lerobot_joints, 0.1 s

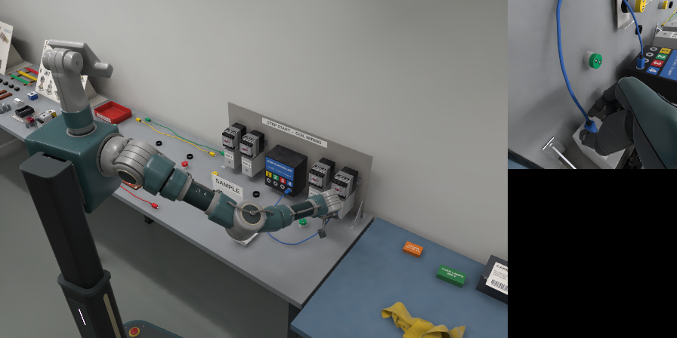R joints 18 57 -8 48 97 -57 -147, 525 -609 75, 62 -38 -68, 19 92 -35, 11, tips 15 28 124, 15 65 125, 7 43 74, -10 40 66, -21 39 59. Torso joints 802. Base. Camera -724 -907 1255, 72 35 -61, 43 -90 -2
{"j1.pos": 17.8, "j2.pos": 57.4, "j3.pos": -8.2, "j4.pos": 48.2, "j5.pos": 97.3, "j6.pos": -57.1, "j7.pos": -146.7, "grip.pos": 12, "thumb_x.pos": 15.0, "thumb_y.pos": 27.9, "thumb_z.pos": 124.4, "index_x.pos": 15.0, "index_y.pos": 65.2, "index_z.pos": 125.5, "middle_x.pos": 6.6, "middle_y.pos": 43.3, "middle_z.pos": 73.6, "ring_x.pos": -9.9, "ring_y.pos": 40.5, "ring_z.pos": 66.1, "little_x.pos": -21.4, "little_y.pos": 38.8, "little_z.pos": 59.4, "t1.pos": 802.5, "forward.pos": 0.0, "left.pos": 0.0, "turn_left.pos": 0.0}

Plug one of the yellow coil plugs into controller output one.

{"j1.pos": 9.4, "j2.pos": 60.3, "j3.pos": -5.4, "j4.pos": 58.0, "j5.pos": 98.1, "j6.pos": -52.4, "j7.pos": -137.5, "grip.pos": 12, "thumb_x.pos": 14.8, "thumb_y.pos": 28.6, "thumb_z.pos": 124.3, "index_x.pos": 14.8, "index_y.pos": 64.7, "index_z.pos": 125.4, "middle_x.pos": 6.5, "middle_y.pos": 43.7, "middle_z.pos": 74.1, "ring_x.pos": -9.9, "ring_y.pos": 40.6, "ring_z.pos": 66.4, "little_x.pos": -20.9, "little_y.pos": 39.0, "little_z.pos": 59.2, "t1.pos": 802.5, "forward.pos": 0.0, "left.pos": 0.0, "turn_left.pos": 0.0}
